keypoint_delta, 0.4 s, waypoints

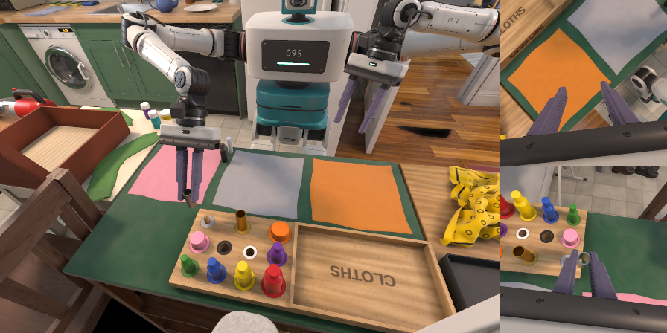R -168 429 343, -13 82 -56, -98 0 22, 21. L 260 375 537, -25 94 -24, -68 0 73, 62. Base. Camera 553, -3 70 71, 100 5 0

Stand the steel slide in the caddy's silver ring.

R530520484494499502510499498 L500500500500500499501500500 B500500500
